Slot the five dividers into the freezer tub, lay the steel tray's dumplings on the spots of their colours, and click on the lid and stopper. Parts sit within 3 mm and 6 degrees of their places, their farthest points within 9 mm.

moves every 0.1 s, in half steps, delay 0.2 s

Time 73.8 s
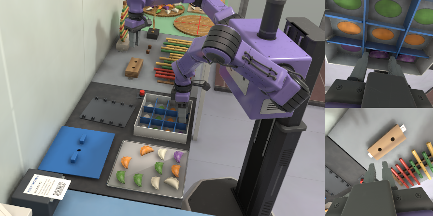C535 R485694648500600500561500579018e559642687 L540719554512599498517500598049e552611493

L493478405502506513500e545474416
L491494381504510520500e555474402
L489504366505512523500e565480391
L491508360504512525500e576488386
L491510360506514527500e583500382
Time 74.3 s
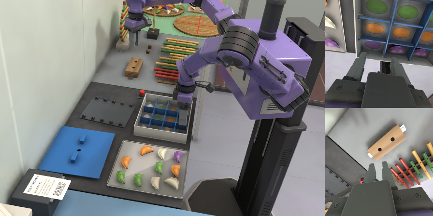C535 R485694648500600500561500579018e559642687 L538714535502600500522500598059e562605475

L492514365504512525500e589514384
L493524382504510518500
L493536401
L493544432
L492544460
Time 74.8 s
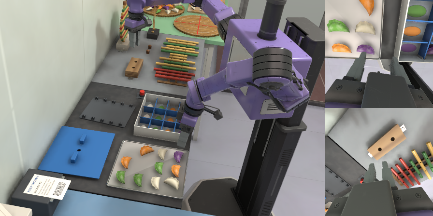C535 R485693648500600500561500579018e559642687 L537718508487599505529499596059e578608453

L496530482
hold
hold
hold
hold
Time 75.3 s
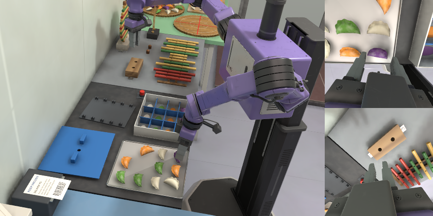C535 R485694648500600500561500579018e559642687 L536723503487599504530500596059e577611451

hold
L496510501500502500500
L491520501500504500500
L489528501e477520501
L492528499500504500500
L494520498500506500500
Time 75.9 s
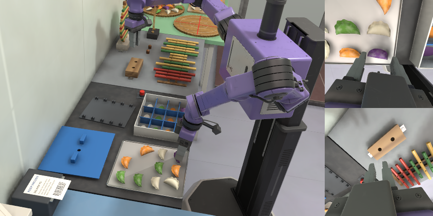C535 R485693648500600500561500579018e559642687 L535725503487599504531500595059e575612451

L497510495500508500500
L497502495499508502500
L497500495500506500500
L499502497
L498506499500502500500
